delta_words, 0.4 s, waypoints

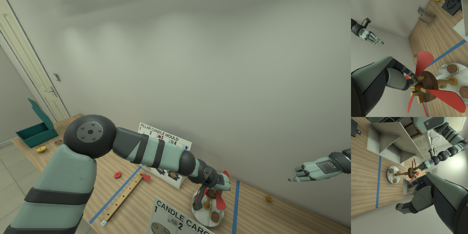R 464 426 261, -8 93 36, -98 -1 -20, 33, tips 13 7 104, 13 71 105, 5 36 62, -9 34 55. L 168 495 261, 4 94 33, -100 1 9, 0, tips 14 -29 104, 14 -45 106, 6 -38 52, -8 -37 47. Base. Camera 747, 0 51 86, 100 0 0

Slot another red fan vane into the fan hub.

R left 1 tipaway 0 open 1t500499500i500501500m500500500r501500499 L right 1 down 2 near 1 ccw 2 tipleft 1t501489496i502512495m500500501r500501500 B500500500
